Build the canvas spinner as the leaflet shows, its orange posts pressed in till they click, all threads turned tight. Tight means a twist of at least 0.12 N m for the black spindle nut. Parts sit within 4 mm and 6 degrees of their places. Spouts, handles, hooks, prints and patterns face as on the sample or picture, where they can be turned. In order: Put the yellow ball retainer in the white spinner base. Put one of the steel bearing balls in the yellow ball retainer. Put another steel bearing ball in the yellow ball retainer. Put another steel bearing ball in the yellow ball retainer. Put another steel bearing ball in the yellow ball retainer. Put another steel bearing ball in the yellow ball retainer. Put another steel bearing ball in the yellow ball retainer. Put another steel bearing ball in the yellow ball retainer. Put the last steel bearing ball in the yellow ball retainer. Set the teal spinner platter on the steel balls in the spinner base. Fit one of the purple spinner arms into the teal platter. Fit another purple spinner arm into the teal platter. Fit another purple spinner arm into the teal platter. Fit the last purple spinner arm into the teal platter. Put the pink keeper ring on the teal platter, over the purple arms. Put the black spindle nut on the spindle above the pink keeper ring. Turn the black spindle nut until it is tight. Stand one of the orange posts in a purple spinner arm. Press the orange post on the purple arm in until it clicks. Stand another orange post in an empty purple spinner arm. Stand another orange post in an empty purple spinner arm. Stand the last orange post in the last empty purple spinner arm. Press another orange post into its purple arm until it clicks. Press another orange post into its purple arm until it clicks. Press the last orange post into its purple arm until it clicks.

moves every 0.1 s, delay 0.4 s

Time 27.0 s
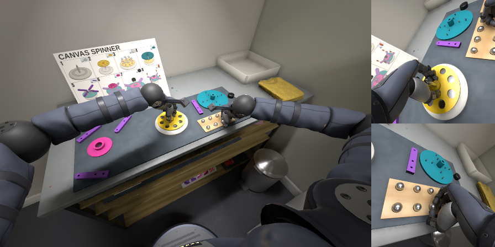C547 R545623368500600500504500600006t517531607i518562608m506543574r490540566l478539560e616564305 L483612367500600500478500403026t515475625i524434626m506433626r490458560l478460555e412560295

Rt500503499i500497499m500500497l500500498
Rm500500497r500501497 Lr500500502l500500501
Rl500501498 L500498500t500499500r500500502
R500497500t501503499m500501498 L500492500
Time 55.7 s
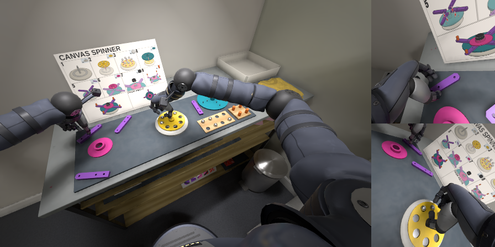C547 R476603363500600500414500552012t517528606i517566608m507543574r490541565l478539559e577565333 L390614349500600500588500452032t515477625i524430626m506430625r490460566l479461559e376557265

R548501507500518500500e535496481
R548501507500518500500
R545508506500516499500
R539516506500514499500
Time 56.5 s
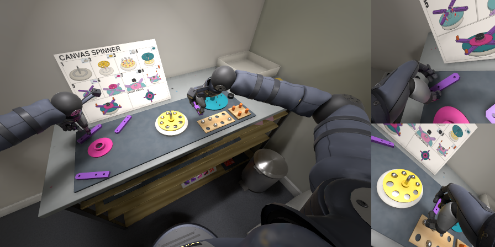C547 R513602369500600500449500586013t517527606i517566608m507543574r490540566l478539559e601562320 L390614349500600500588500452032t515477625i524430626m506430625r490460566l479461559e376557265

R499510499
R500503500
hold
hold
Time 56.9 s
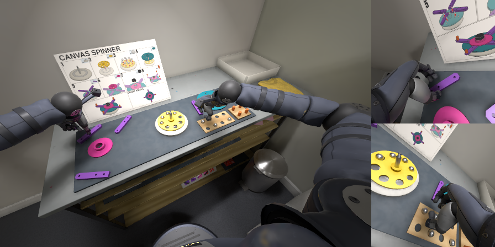C547 R520614370500600500458500591013t517527606i517566608m507543574r490540566l478539559e606565316 L390614349500600500588500452032t515477625i524430626m506430625r490460566l479461559e376557264

R500505499
R501509499
R501512499
R501512499
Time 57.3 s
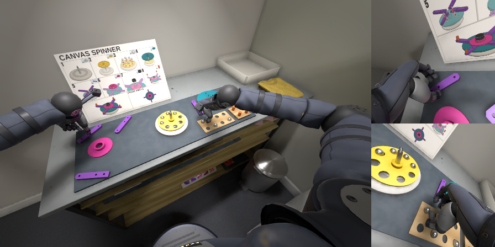C547 R520617370500600500458500591013t517527606i517566608m507543574r490540566l478539559e606566316 L390614349500600500588500452032t515477625i524430626m506430625r490460566l479461559e376557265

R501511499
R500509500
R500505500
hold
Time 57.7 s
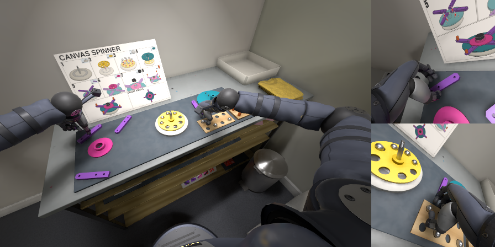C547 R521621370500600500458500591013t517527606i517566608m507543574r490540566l478539559e606568315 L390614349500600500588500452032t515477625i524430626m506430625r490460566l479461559e376557265

hold
Rt500504500i500496500
Rt500505500i500495500
Ri500495500
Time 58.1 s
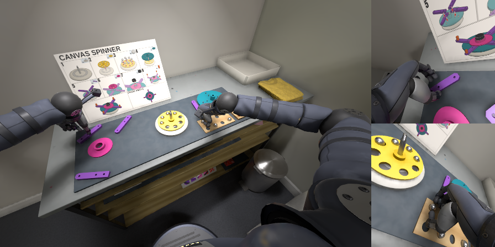C547 R521624370500600500458500591013t517527606i517566608m507543574r490540566l478539559e606569315 L390614349500600500588500452032t515477625i524430626m506430625r490460566l479461559e376557265

Rt500503500i501495500
Rt500499500i500499500
Rt500499499i500498499m500500499r500500499l500500499
R500499500t500500498i500498498m500500497r500500497l501500497
R500493500499502500500t501503498i501496498e500494502
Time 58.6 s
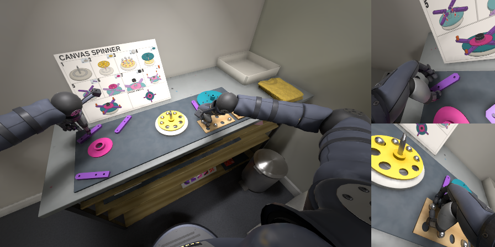C547 R521624370500600500458500591006t517531607i518562608m507543574r490540566l478539559e606569315 L390614349500600500588500452032t515477625i524430626m506430625r490460566l479461559e376557265

R499485500500504500500m500500497r500500497
R498480500500509500500m500500497r500500497l500500498
R496480499500515500500m500500497l500501498
R494483498500518500500i500497499m500500497r500501498
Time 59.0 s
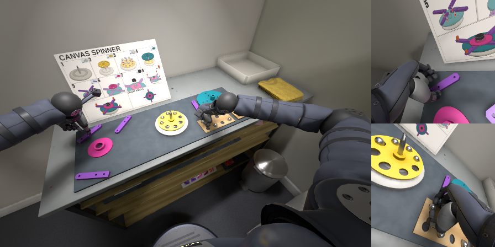C547 R521624370500600500458500591007t517530606i518561608m507543573r490541565l478539558e606569315 L390614349500600500588500452032t515477625i524430626m506430625r490460566l479461559e376557265

R490486497500518500500m500500497r500501498l500501498
R487489496500518500500t499501499
R485493495500518499500
R482496494500518499500
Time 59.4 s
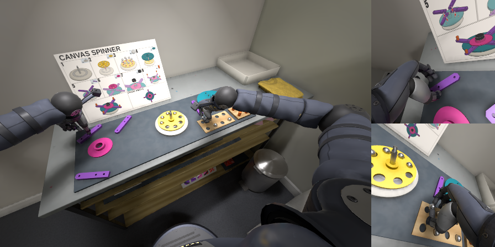C547 R520616370500600500471500596005t518532606i518560608m507544569r490540561l479539555e604567317 L390614349500600500588500452032t515477625i524430626m506430625r490460566l479461559e376557265

R479498493500518500500
R478500493500518500500e466505516
R478500492500518499500e463504515
R478500492500518499500e462505513
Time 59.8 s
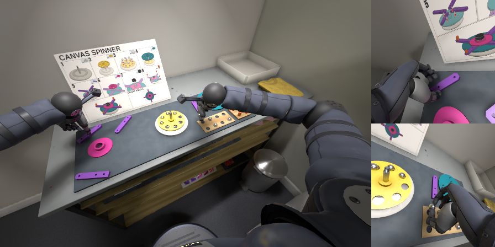C547 R514611367500600500501500600005t518532606i518561608m507544566r490541559l478540554e591569325 L390614349500600500588500452032t515477625i524430626m506430625r490460566l479461559e376557265

R478500493500518500500e463500512
R478500493500518500500e463495511
R478499492500518500500e463490510
R477500492500518500500e464483509
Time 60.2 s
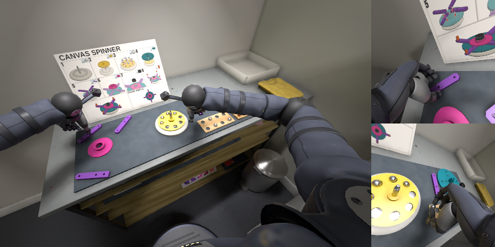C547 R506611365500600500525500597005t518532606i518561608m507544566r490541559l478540553e580571330 L390614349500600500588500452032t515477625i524430626m506430625r490460566l479461559e376557264

R478500493500518500500e464476508
R478499493500518500500e465473506
R478499493500518500500e464475503
R478499493500518500500e464478501
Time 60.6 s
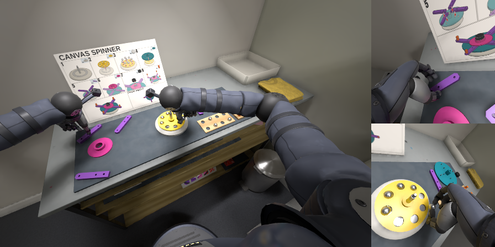C547 R496611361500600500550500586005t518532606i518561608m507544566r490541559l478540553e564569335 L390614349500600500588500452032t515477625i524430626m506430625r490460566l479461559e376557264

R479501492500518500500e466483498
R483503494500514500500e472487497
R488505496500510500500e482490497
R495506497e490499498
